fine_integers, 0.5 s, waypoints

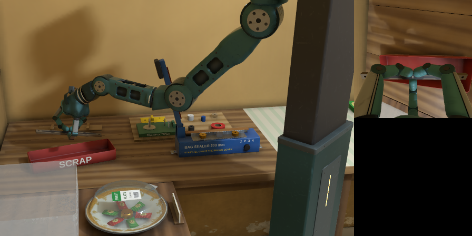R 671 240 98, 34 9 -94, -79 -52 -33, 11, tips 0 -9 134, 9 5 133, -19 11 137. Base. Camera -640 1194 834, 60 -70 -39, -76 -65 1
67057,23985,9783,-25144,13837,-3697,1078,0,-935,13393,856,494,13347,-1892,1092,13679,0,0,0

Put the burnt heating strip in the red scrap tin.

66633,24349,6944,-25185,13785,-3831,0,0,-537,13076,165,88,12746,-483,229,12767,5,0,-11
